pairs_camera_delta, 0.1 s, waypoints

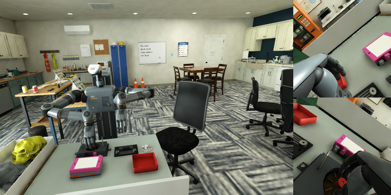R -387 343 1121, 12 95 29, 15 27 -95, 36, tips 16 20 123, 26 74 124, 6 72 125, -15 73 121. L -179 218 1053, 3 96 27, -13 -27 95, 37, tips 17 -20 124, 26 -73 125, 6 -74 124, -15 -74 121. Base. Camera 1491, -4 -96 -28

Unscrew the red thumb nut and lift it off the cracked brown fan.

R: position x=-24 y=+1 z=+6 rotation rx=+0.4 ry=+0.0 rz=+0.1 thumb thumb_x=+0 thumb_y=+0 thumb_z=+0 index index_x=+0 index_y=+0 index_z=+0 middle middle_x=+0 middle_y=+2 middle_z=+0 ring ring_x=+0 ring_y=+1 ring_z=+0 | L: position x=-1 y=+0 z=+0 rotation rx=+0.0 ry=+0.0 rz=-0.1 grip=-1 thumb thumb_x=+0 thumb_y=-1 thumb_z=+0 index index_x=+0 index_y=+0 index_z=+0 middle middle_x=+0 middle_y=+0 middle_z=+0 ring ring_x=+0 ring_y=+0 ring_z=+0 | base forward=+0 left=+0 turn_left=-0.1
